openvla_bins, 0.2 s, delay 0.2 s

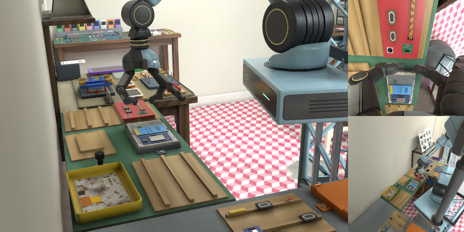R -99 -43 1272, 4 95 32, 95 -13 27, 36, tips 0 -31 158, 30 123 159, 0 28 160, -30 122 160. Base. Camera 442, -4 -94 -33

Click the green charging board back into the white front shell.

127 135 133 128 128 128 60 128 128 128 128 128 128 128 128 128 128 128 128 128 128 128
